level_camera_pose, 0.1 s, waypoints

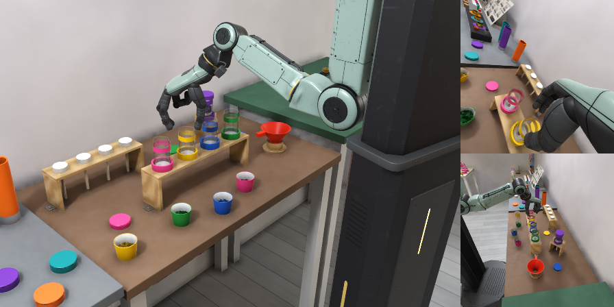R -117 527 1174, 0 100 -1, -99 0 13, 56, tips 19 17 149, 31 91 150, 8 92 150, -13 50 71. Camera 733, 1 47 89, 100 -2 0
R471632543500600499401500513056t500500500i500500500m500500500r500500500

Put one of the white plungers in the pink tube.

R451627538500600498401500513071t500493500i500509500m500508500r500498509
